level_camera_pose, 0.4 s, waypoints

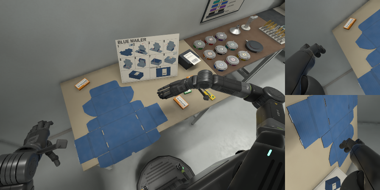R 179 728 475, -22 73 64, -83 21 -52, 96, tips 15 -36 107, 21 130 107, 4 131 108, -13 131 105, -31 125 83. L -335 593 127, 0 100 0, 45 0 -89, 96, tips 15 36 106, 21 -130 107, 4 -131 108, -13 -131 104, -31 -125 83. Base. Camera 885, 1 86 51, 100 -1 0
R545682369478573564417521448096t500500500i500500500m500500500r500500500l500500500 L416648282500600500545500411096t500500500i500500500m500500500r500500500l500500500 B500500500

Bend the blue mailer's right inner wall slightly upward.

R558692361496592540412516455096t499500500 L417649282500600500543500410096
